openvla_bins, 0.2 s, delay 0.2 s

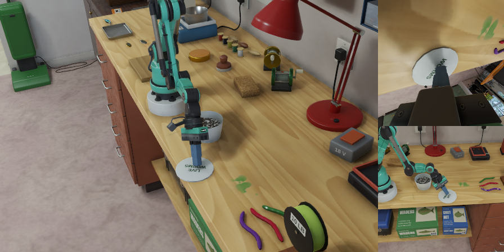R 22 96 1181, 9 99 7, 62 -1 -79, 0. Camera 1632, -7 -83 -55

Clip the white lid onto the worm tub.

128 128 128 128 127 129 0
